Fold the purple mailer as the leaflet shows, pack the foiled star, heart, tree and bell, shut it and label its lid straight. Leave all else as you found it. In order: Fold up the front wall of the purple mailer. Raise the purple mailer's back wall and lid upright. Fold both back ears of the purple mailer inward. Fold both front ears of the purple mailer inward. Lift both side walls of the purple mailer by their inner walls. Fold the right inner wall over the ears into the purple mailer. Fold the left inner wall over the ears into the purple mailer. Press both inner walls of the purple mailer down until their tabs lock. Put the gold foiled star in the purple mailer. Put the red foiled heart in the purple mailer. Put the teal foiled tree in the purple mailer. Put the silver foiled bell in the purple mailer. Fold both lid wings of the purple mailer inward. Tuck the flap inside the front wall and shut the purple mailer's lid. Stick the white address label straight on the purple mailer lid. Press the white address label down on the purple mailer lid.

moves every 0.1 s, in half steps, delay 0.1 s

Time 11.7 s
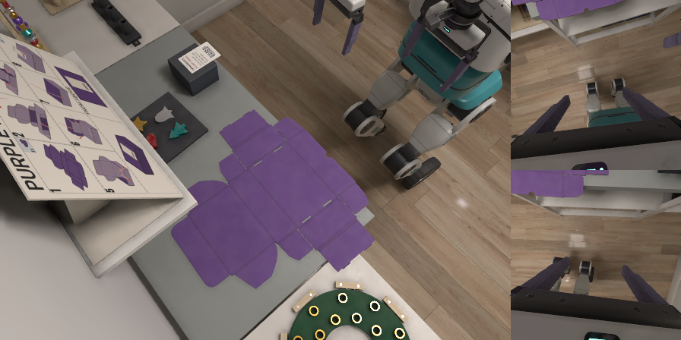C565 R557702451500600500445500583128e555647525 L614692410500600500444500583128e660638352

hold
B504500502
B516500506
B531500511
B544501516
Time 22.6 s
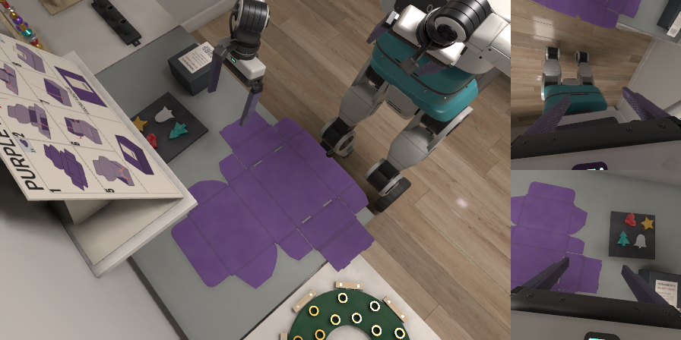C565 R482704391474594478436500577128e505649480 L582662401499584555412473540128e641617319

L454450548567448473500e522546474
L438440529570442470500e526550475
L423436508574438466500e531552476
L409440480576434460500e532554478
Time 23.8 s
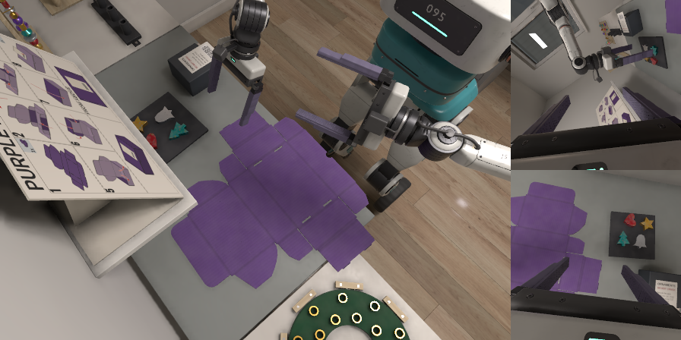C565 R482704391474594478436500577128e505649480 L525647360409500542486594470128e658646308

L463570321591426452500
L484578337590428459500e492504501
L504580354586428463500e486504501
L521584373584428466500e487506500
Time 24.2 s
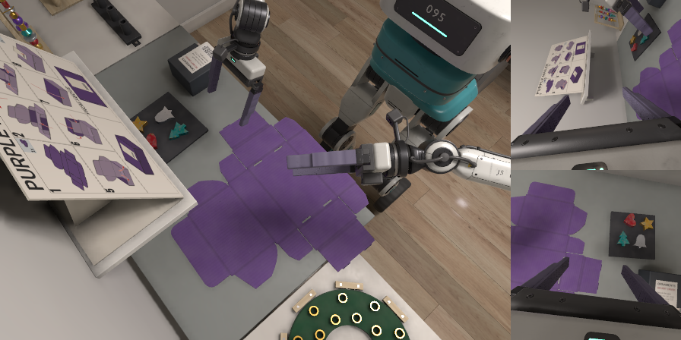C565 R482704391474594478436500577128e505649480 L519664322402522495518590540128e658648308

Re500494500 L537586398580430468500e484502500
L550586419573432473500e486500501
R500502500 L559584440566434472500
L565574458560438472500
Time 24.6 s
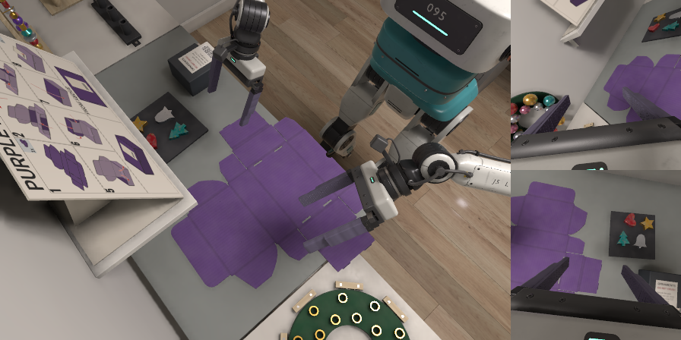C565 R482704391474594478436500577128e505649480 L528683301421554471499547588128e656649308

L568562476553442474500
L567558492546446476500
L564548499539452478500
L560538507534458479500
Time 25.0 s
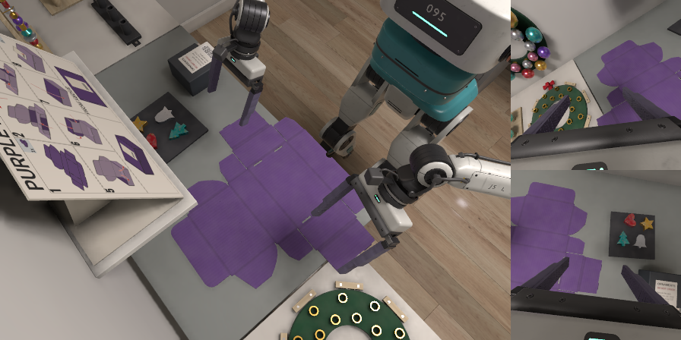C565 R482704391474594478436500577128e505649480 L542696297447579468465514593128e653649308

L555530510530464481500
L546522513524470481500
L538516511519474484500
L529510509515480489500
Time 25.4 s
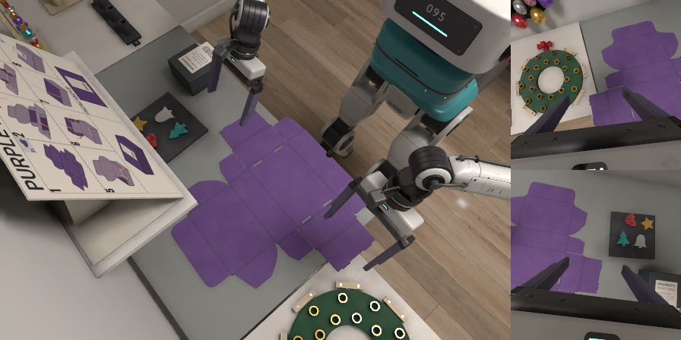C565 R482704391474594478436500577128e505649480 L554702299466591475443502582128e651649309

L522506508509486492500
L513504506505492494500
hold
hold
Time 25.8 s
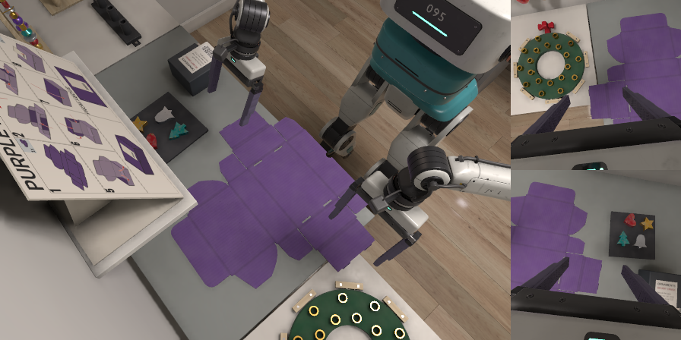C565 R482704391474594478436500577128e505649480 L558703301474594478435500576128e650649309

R496518489500500500470 L485520495500502500470
R493536478500500500460 L471538491500502500460
R491546471500500500460 L464546490500500500460
R492544472500500500460 L464544490500500500460
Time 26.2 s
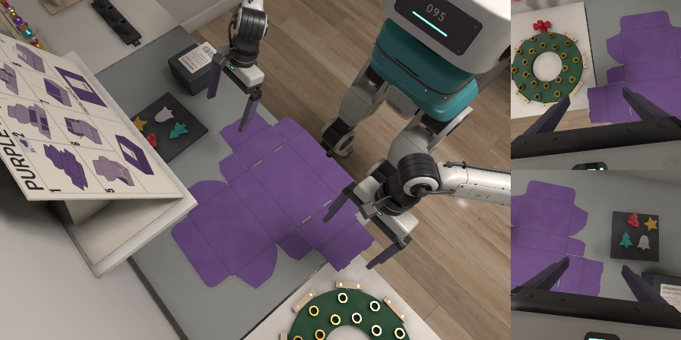C565 R481709388474594478436500577127e505651478 L554709299474594478436500577128e647651309

R492542472499500502460 L465544491500502500460
R492544472499502502460 L465544489499502502460
R489550472500502500460e503514471 L465550489499502502460
R491560474500500500460 L465560489500502500460
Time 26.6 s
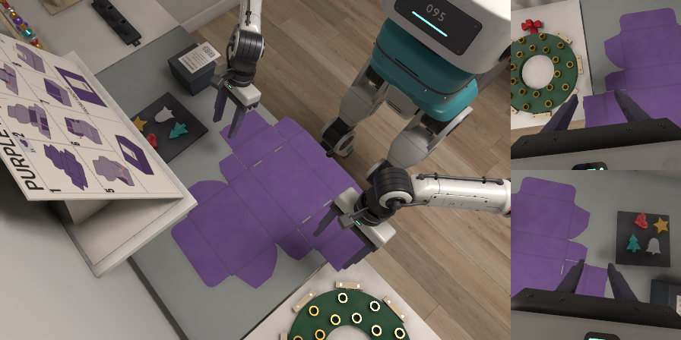C565 R479719381474594478437500577046e506655472 L546719297474594478437500577088e640655311

R490580478499500502463 L471580491500500500460
R490596484 L480594493499500502460
R495580493 L491580495499502502460
R504550501 L503552503500502500460e500516503
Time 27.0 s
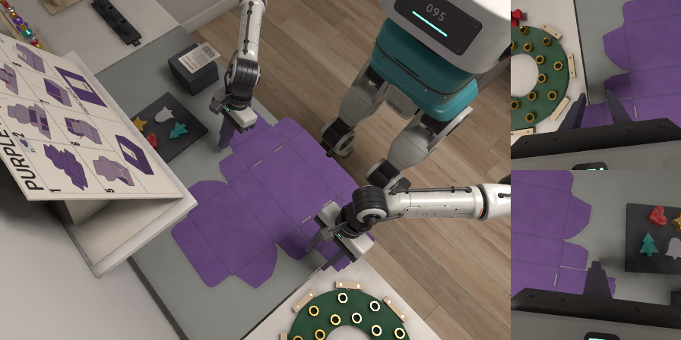C565 R477737377473594479437500577000e507662466 L541737296474594479437500578046e633663314

R521522515 L526522519500500500464
R538506530500500500500e494494532 L547506535
R550506540 L560506543500498500500
R553508543 L565506547
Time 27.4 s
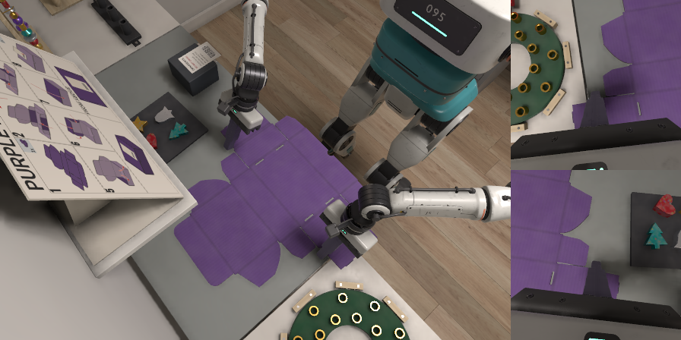C565 R482740381472593477437500577000e507665469 L547740300473594478437500578000e637665313

R550508543503498497500 L562506548501498498500
R549508542 L559506545
R533508529 L539506531503498497500
hold
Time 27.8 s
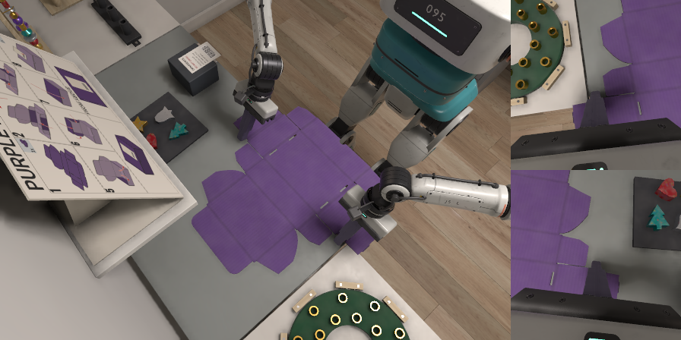C565 R492740388472593477436500577000e506665477 L558740309472593477437500577000e649665310

hold
hold
R506482500503500497510 L508476506523480498500
R510458495503500497519 L514446512543460499500e512474495
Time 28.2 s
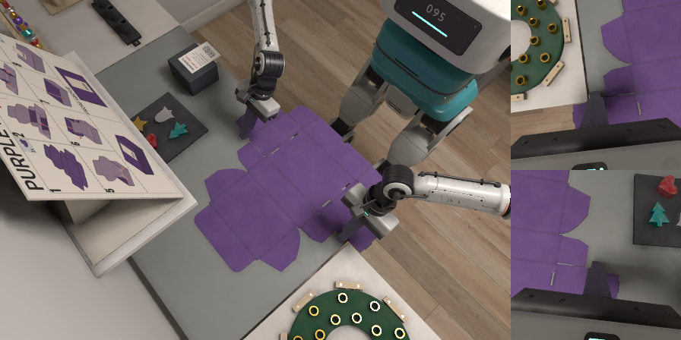C565 R493740389473594478436500577000e506665478 L559740310474594479435499576000e650665310

R519442487 L524430521548452502500
R533450486501500498529 L537440540548452502500
R542462481 L544462556547452501500
R546474476501500498516e500482466 L545482565548452499500
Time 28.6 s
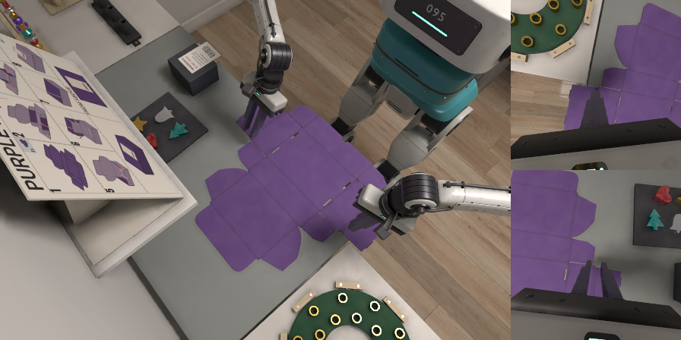C565 R498729386474594478436500577029e506661476 L565727316475597505413476543000e656661309

R550488472e502490460 L541498572550454500500
R551500468501500498509 L540506573548454502500
R553506466501500498500 L540510576548452502500
R551506468501500498509 L539510575548452502500
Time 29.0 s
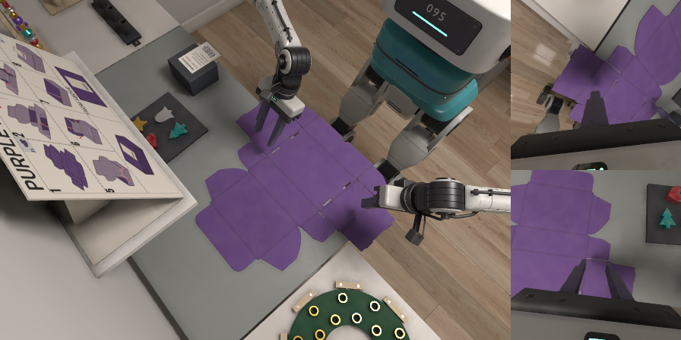C565 R509727380475595479436500577048e506659468 L575727332469590529405467499000e669663309

R551506468 L538508572548452502500
R550508466501500498508 L538508572548454502500
R549510468 L538510572548454502500
R547510469500500500504e515500455 L539510575548454502500
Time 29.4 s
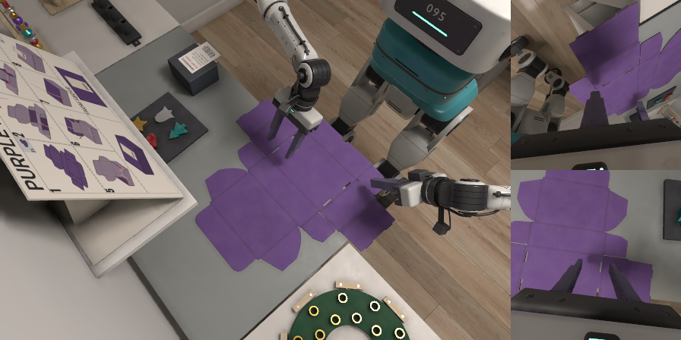C565 R520729372476595480436500577065e509661457 L583729348454576545414475455000e686664313

R538518477e513506466 L539512578547454503500
R524524484e510512479 L533514575546456505500
R512522492 L516516555535468509500
R505514497 L501520535521480513500
